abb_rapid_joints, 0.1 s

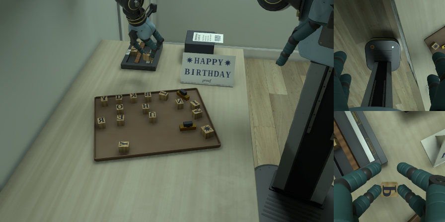R joints 19 130 -65 102 -61 73 68, 137 -604 106, -41 5 -91, 10 99 1, 20, tips 19 -18 131, 19 18 131, -19 19 132, -19 -19 132. L joints 125 -1 -93 71 -55 98 -17, 404 -80 326, 0 0 -100, 0 -100 0, 112, tips 19 66 131, 19 -66 131, -19 -66 131, -19 66 131. Torso joints 647. Base. Camera 1010 -82 629, -70 -37 -61, -47 88 1
T_ROB_R: MoveAbsJ [18.5,130.2,-65.1,101.9,-61.3,72.9,68.5], vmax, fine, tool0;
T_ROB_R: g_MoveTo 20.1;
T_ROB_R: Set_thumb [18.7,-18.3,130.7];
T_ROB_R: Set_index [18.6,18.0,131.0];
T_ROB_R: Set_middle [-18.6,19.3,131.5];
T_ROB_R: Set_ring [-18.6,-19.3,131.6];
T_ROB_L: MoveAbsJ [125.0,-1.1,-93.2,70.9,-55.5,97.7,-16.5], vmax, fine, tool0;
T_ROB_L: g_MoveTo 111.7;
T_ROB_L: Set_thumb [18.6,66.1,131.0];
T_ROB_L: Set_index [18.6,-66.1,131.0];
T_ROB_L: Set_middle [-18.6,-66.1,131.0];
T_ROB_L: Set_ring [-18.6,66.1,131.0];
Set_torso [647.3];
Set_base [0.0,0.0,0.0];

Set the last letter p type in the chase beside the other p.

T_ROB_R: MoveAbsJ [21.5,129.9,-74.5,94.2,-67.2,66.9,46.4], vmax, fine, tool0;
T_ROB_R: g_MoveTo 20.2;
T_ROB_R: Set_index [18.6,18.1,130.7];
T_ROB_R: Set_middle [-18.6,13.8,129.7];
T_ROB_R: Set_ring [-18.6,-14.0,129.7];
Set_base [0.1,0.1,0.0];
